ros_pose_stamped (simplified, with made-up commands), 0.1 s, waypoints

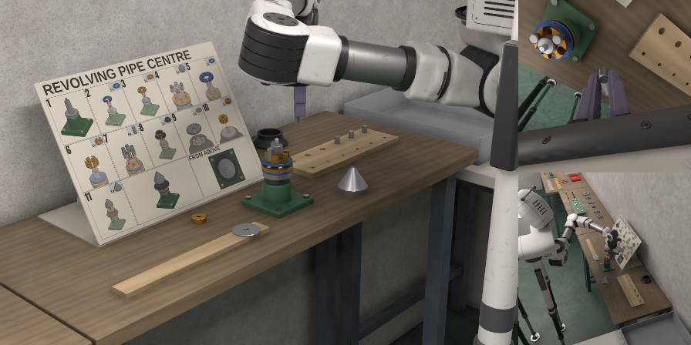R 639 3 1027, 1 0 -100, 71 -70 1, 11. Base. Camera -402 1193 1524, 65 -67 -37, -72 -69 -2
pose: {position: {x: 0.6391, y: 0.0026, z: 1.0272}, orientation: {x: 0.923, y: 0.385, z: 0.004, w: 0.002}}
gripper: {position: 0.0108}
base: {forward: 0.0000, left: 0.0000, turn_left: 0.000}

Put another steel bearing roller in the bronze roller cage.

pose: {position: {x: 0.6044, y: 0.0719, z: 1.0222}, orientation: {x: 0.964, y: 0.266, z: 0.003, w: 0.002}}
gripper: {position: 0.0068}
base: {forward: 0.0000, left: -0.0003, turn_left: 0.000}
